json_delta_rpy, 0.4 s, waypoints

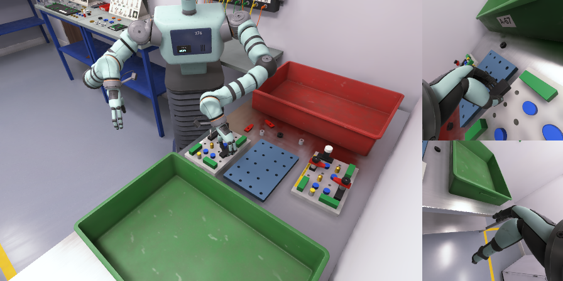R 509 -293 192, 0 0 -100, 100 0 0, 81, tips 13 -10 103, 18 89 104, 3 90 105. L 603 103 62, 0 0 -100, -77 -64 0, 19, tips 13 -24 104, 19 -56 105, 5 -56 105. Base. Camera 1327 0 783, -74 4 -67, 8 100 -3

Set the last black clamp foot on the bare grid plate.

{"right": {"position": {"x": -0.1, "y": 0.2, "z": 0.1}, "thumb": {"thumb_x": -0.1, "thumb_y": 0.0, "thumb_z": 0.0}}, "left": {"position": {"x": -7.2, "y": -10.0, "z": -10.5}, "rotation": {"roll": 0.1, "pitch": 0.1, "yaw": 3.5}, "grip": 0.05, "thumb": {"thumb_x": 1.9, "thumb_y": -17.8, "thumb_z": -6.0}, "index": {"index_x": -1.0, "index_y": 8.3, "index_z": -2.0}, "middle": {"middle_x": -0.1, "middle_y": 7.3, "middle_z": -2.7}}, "base": {"forward": -0.1, "left": 0.1, "turn_left": 0.0}}
